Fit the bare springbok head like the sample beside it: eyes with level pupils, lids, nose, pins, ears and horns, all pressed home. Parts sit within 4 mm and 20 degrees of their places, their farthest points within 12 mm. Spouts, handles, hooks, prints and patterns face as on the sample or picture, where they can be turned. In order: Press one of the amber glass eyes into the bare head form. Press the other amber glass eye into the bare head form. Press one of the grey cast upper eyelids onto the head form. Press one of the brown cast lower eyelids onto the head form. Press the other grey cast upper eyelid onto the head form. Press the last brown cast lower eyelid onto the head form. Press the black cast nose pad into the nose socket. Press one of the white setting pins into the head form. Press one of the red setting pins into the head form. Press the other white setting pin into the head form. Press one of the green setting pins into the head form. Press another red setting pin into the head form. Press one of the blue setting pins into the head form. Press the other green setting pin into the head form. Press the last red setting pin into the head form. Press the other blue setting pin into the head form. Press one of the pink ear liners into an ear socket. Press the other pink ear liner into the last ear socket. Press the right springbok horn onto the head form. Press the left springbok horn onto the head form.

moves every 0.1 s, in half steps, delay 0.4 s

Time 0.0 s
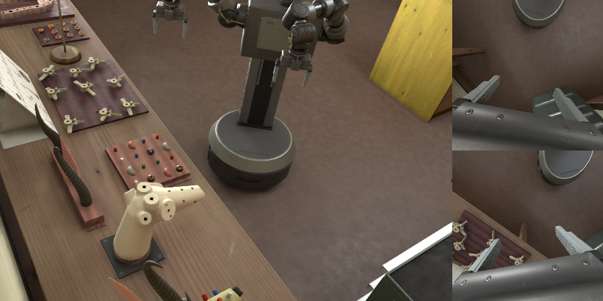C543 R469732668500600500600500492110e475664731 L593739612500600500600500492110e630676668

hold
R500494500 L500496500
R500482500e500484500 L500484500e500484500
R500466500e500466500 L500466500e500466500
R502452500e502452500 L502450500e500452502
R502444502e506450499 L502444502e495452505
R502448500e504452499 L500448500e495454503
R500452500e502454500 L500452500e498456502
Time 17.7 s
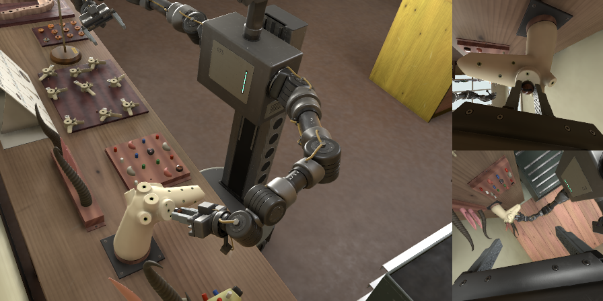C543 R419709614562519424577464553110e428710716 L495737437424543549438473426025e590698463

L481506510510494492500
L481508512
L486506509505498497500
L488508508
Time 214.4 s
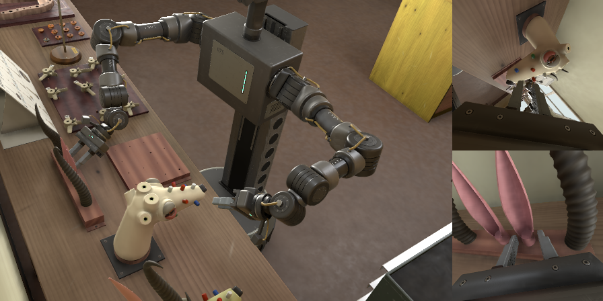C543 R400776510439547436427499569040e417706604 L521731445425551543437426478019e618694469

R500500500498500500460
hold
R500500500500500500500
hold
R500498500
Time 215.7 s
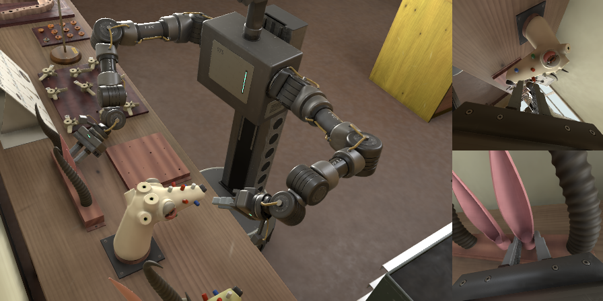C543 R399773508439546435427500568026e417704604 L521731445425551543437426478019e618694469

R597426497475498482500e510472492
R600430485477498483500
R598432473480498481500
R593432459478498481500
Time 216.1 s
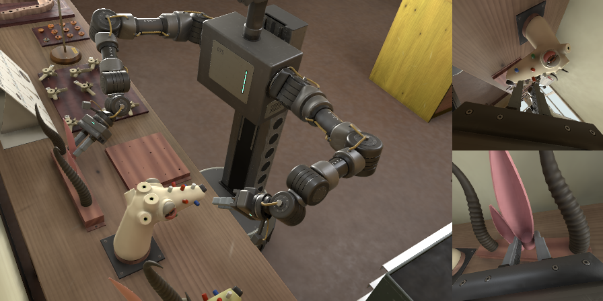C543 R406759510444544430427514567026e415698610 L521731445425551543437426478019e618694469

R584436443478496481500
R575442429478496481500e538486449
R562448413480496479500
R552454403480494479500
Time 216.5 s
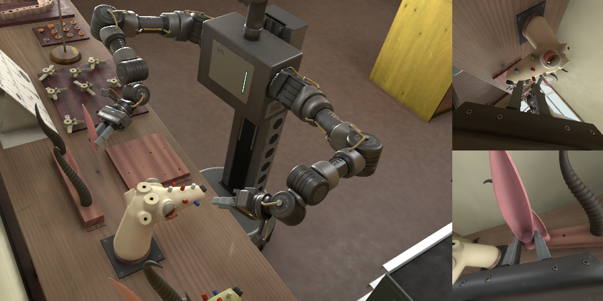C543 R425745508450538423429533562026e418694606 L521731445425551543437426478019e618694469

R540462392478494479500
R528472390478494479500
R522482390478494479500e539518451
R519492396480492479500
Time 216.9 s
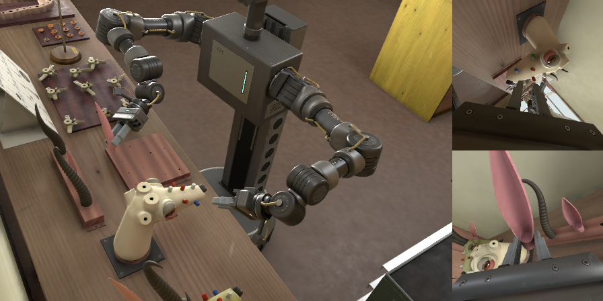C543 R440733494456533416434551555026e425691596 L521731445425551543437426478019e618694469

R518504420483492482500
R514510446485494484500
R510510474490496490500
R504508491495498495500
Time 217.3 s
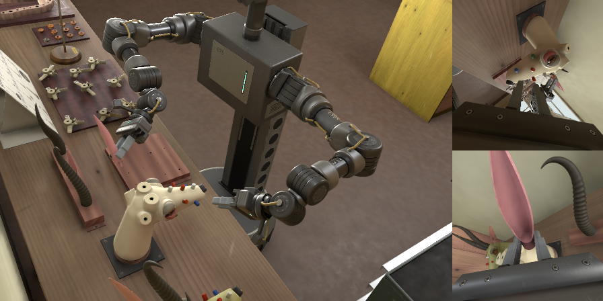C543 R447727473464527411441567544026e433695586 L521731445425551542437426478019e618694469

hold
hold
R500500500
hold
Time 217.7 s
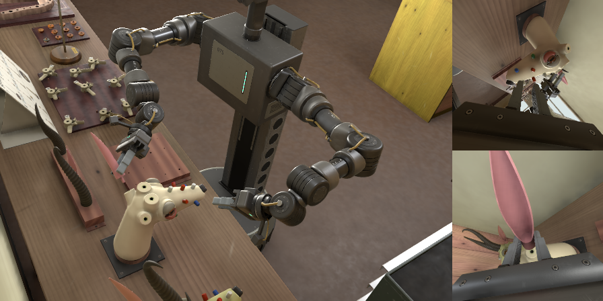C543 R450728461470522407447577536026e437700581 L521731445425551543437426478019e618694469

hold
R505506497
R510510492
R513516487
R514516485
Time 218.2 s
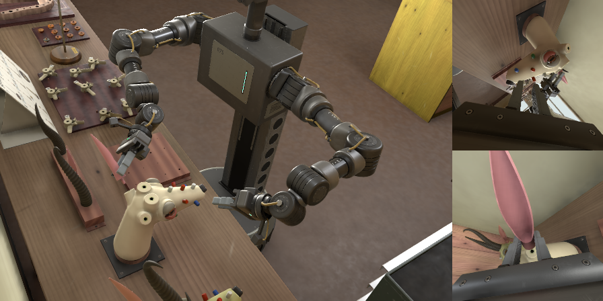C543 R450729460471522407448578535026e438700580 L521731445425551543437426478019e618694469

R513514488
R510508492500498500500
R508508493
R510510492
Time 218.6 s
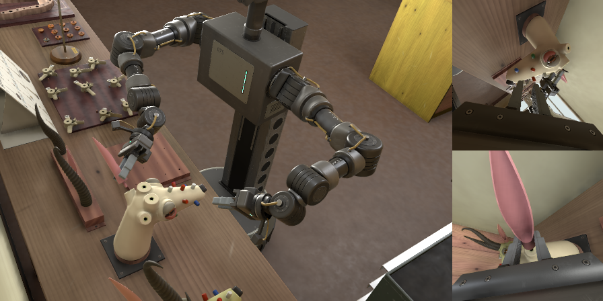C543 R452731458471522407448578535026e439702579 L521731445425551543437426478019e618694469

R512512490
R513514488
R514516491502498498500
R516516493504496499500
